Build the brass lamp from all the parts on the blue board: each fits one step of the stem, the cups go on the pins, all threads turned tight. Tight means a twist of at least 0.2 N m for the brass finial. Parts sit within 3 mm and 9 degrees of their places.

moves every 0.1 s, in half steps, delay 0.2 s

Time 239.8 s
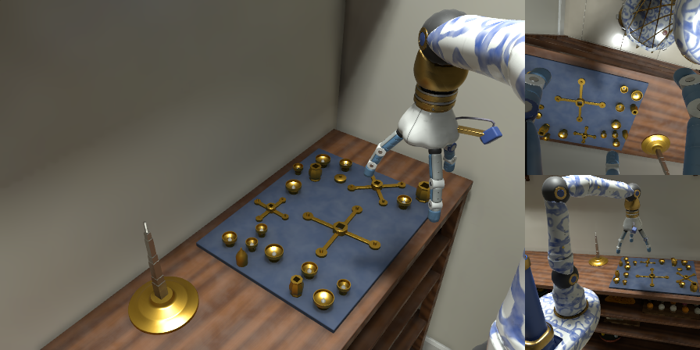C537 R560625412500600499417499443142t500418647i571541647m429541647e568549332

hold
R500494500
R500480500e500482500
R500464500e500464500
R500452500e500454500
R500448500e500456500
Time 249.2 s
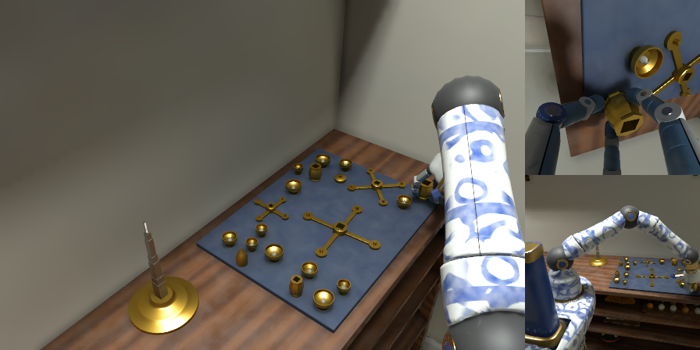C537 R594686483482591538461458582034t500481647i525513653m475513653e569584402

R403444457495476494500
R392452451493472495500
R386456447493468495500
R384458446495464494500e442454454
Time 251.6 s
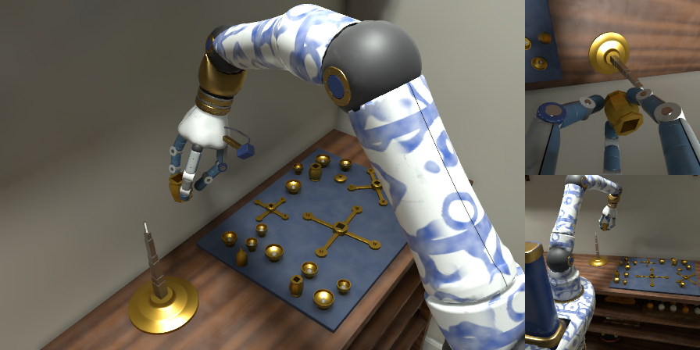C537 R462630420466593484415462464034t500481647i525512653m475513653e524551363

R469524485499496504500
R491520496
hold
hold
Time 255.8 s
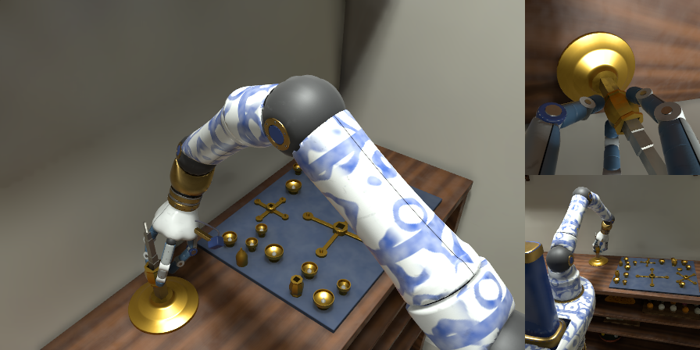C537 R445674410465591478420459456034t500481647i526512653m476513653e509570373

R500510500
R500508500
R500508500
R500510500
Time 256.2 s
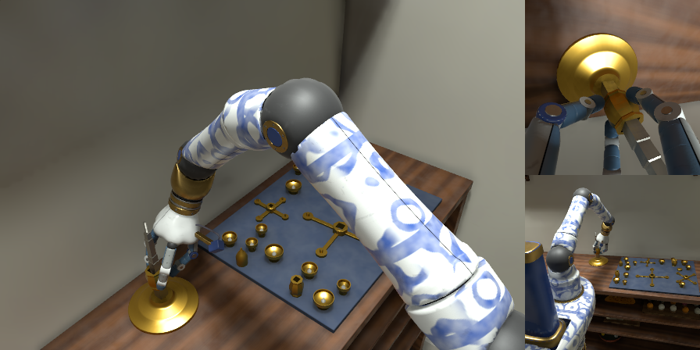C537 R445676410465591478420459456034t500481647i526512653m476513653e508571374

R500510500
R500510500
R500510500
R499510502
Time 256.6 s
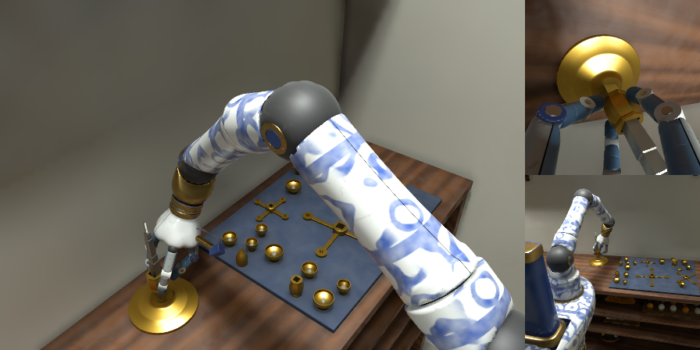C537 R445679410465591478420459456034t500481647i526511653m476513653e508572374

R499510502
R500510500
R500510500
R500510500
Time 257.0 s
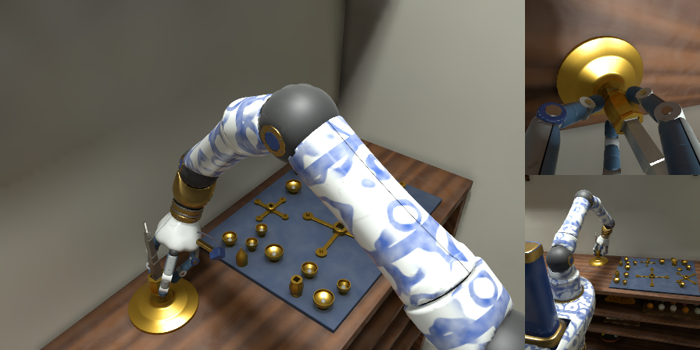C537 R445681410465591478420459456034t500481647i527511653m476512653e508573375

R500508500
R500508500
R500508500
R499506502
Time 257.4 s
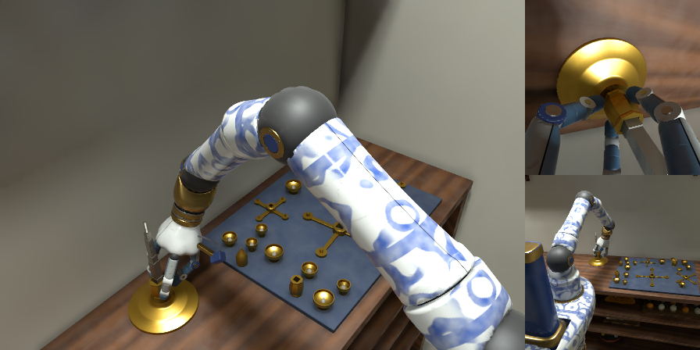C537 R445683410465591478420459456034t500481647i527511653m476512653e507575376

hold
R500502500
hold
hold
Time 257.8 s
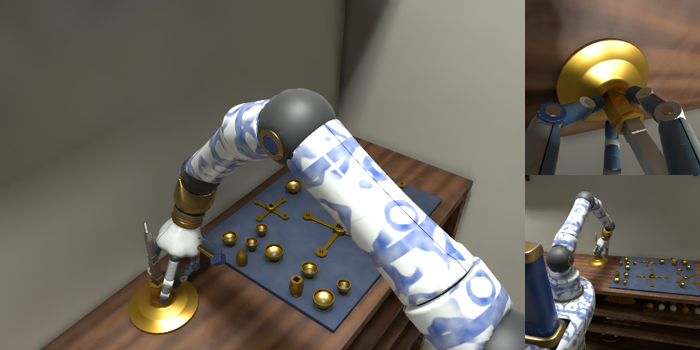C537 R445685410465591478421459456034t500481647i527511653m477513653e507575376

Ri506505499m494504499
Ri505505499
Ri505506499m494504499
R500500500i505505498m494504498
Ri506504498m494504498
Ri505504498m494504498
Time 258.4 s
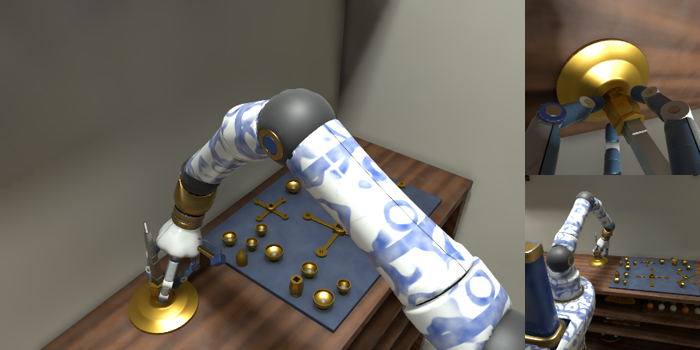C537 R445685410465591478420459456041t500481647i531516652m472516652e507575376

Ri502502498m496502498
Ri500501498m498501498
Ri499500498m500500498
Ri499500498
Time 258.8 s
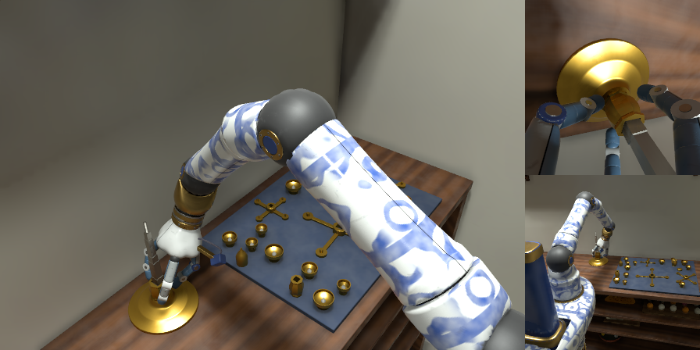C537 R445685410465591478420459456051t500481647i536520649m466520649e507575376

Rm500500499
hold
R502496501t500488500i493496500m507496500
R508480506t500482500i498499500m502499500
R520462514498502499500t500482500i501500500m499501500
R540452533497510493500
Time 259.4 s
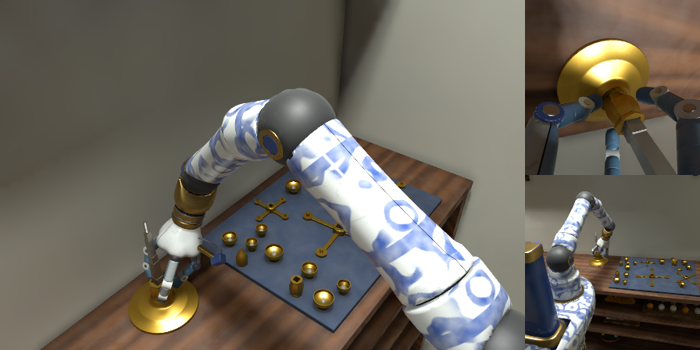C537 R445684410465591478420459456049t500475647i532518647m468518647e507575376

R557452555494520484500
R564468579491536474500
R566484597490552466500e485538519
R563496605490564459500
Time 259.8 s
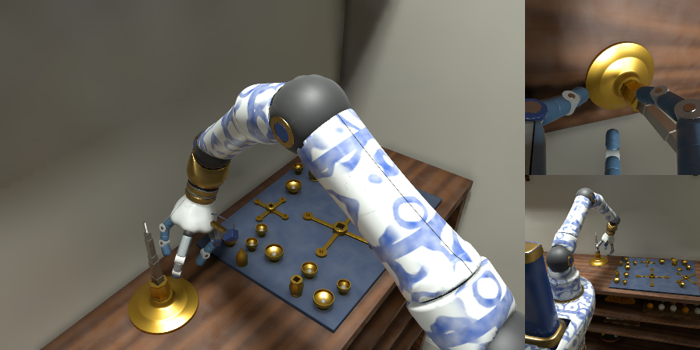C537 R453676417468592479415462463062t500461647i534519647m466520647e511571376

R561500604492570455500
R565502599498574454500
R569502593502574455500
R577502578508576457500
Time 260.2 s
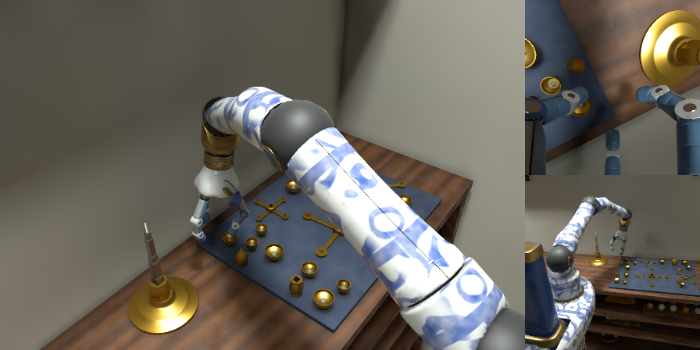C537 R469674441489598482401491512063t500461647i534519647m466520647e508582382

R585504564513576458500
R595504549514574459500
R600504536519574459500
R609502522526574460500
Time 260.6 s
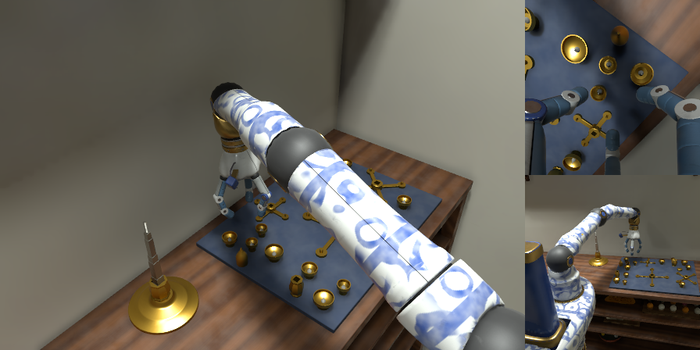C537 R487674457512598487424518563063t500461647i534519647m466520647e509597390

R612500510529572462500
R619500505531568463500e474490477
R621500504532564464500
R614500504532554469500
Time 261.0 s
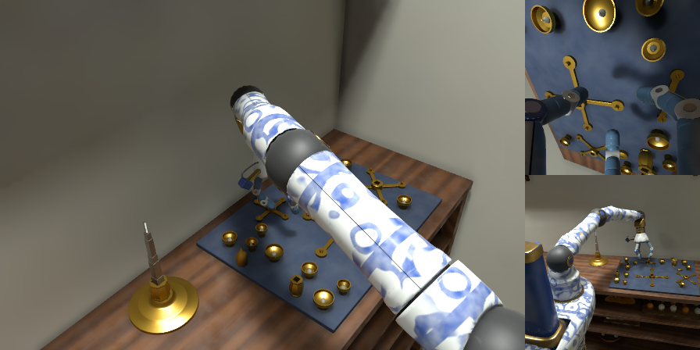C537 R510675461534594491474518595063t500461647i534519647m466520647e509598390

R602500508528544473500
R577502512521530481500
R551502514514518488500
R526500508506508495500
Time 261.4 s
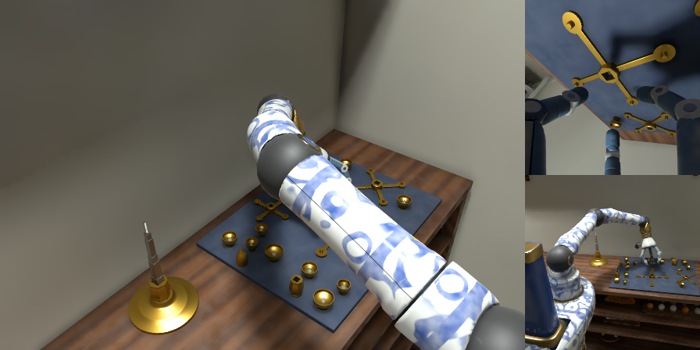C537 R534675463550586494513499599063t500461647i534519647m466520647e506598388

hold
hold
hold
hold
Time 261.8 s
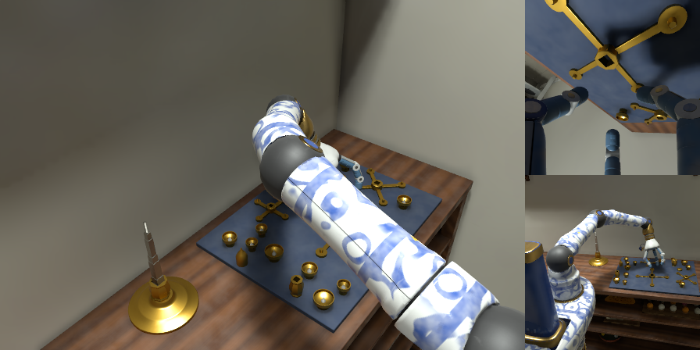C537 R539675464553585495519494598063t500461647i534519647m466520647e507600389

hold
R498502499
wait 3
Rt500487500i492496502m490505500
Ri494497502
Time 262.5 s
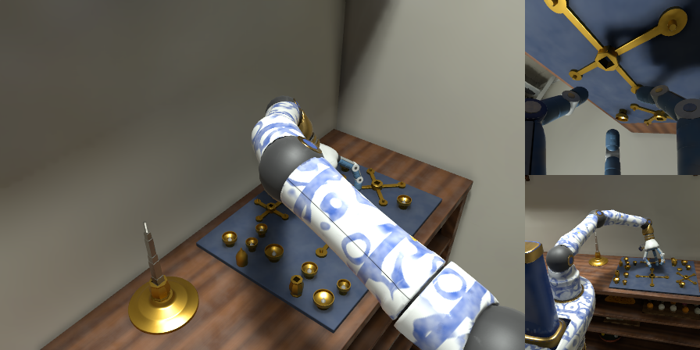C537 R539675464553585495518494598063t500461647i534519647m466520647e506600389

Ri494497502
Ri494497502
Ri494497502
Ri493496501
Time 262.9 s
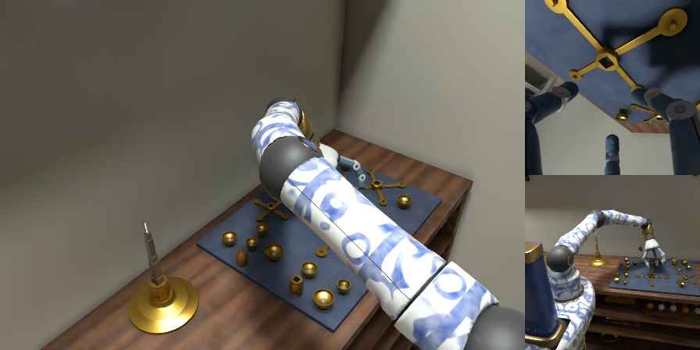C537 R539675464553585495518495598073t500449647i529517649m457524647e506600389

Ri491495499
Ri490494498
Ri489494498
Ri490494497
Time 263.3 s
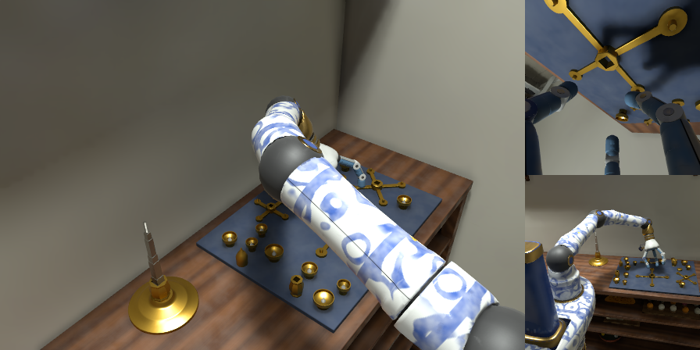C537 R539675464553585495518495598068t500448647i520512650m456525647e506600389

Ri492495498
Ri495497498
R500502500
R501524498
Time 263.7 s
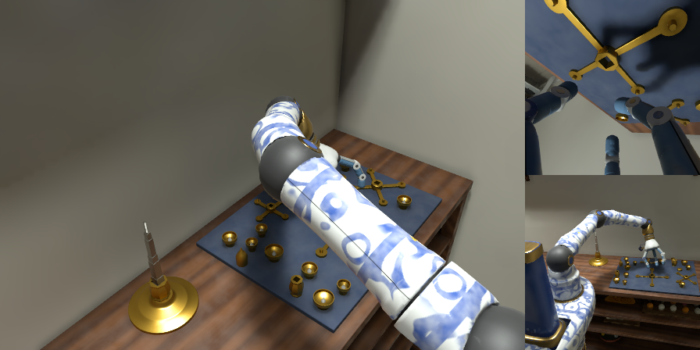C537 R539675464553585495518495598059t500448647i509505648m456525647e506600389

R502546497
R502560497501502498500
R501560498
R501550498502500501500
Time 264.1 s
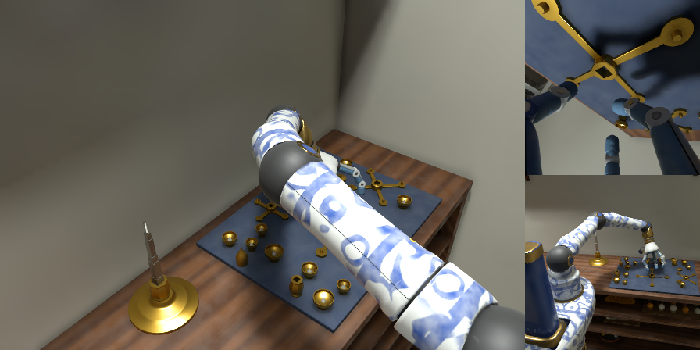C537 R539682464553585495519495598058t500448647i508504647m456525647e506603389

R500536500
R500518500
hold
hold
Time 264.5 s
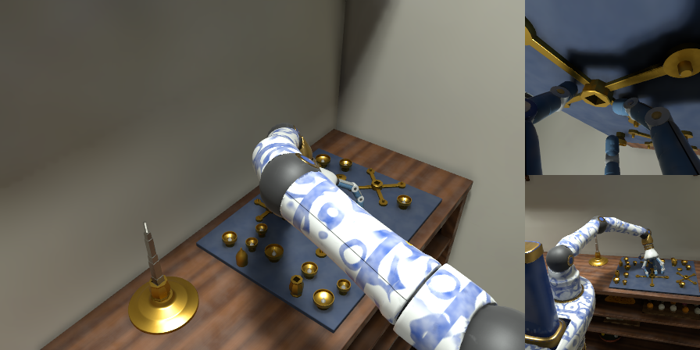C537 R539691463553585495519494598058t500448647i508504647m456525647e506608390

hold
R500500500
Rt500511500
Rt500514501
Rt500513501
Rt500513501
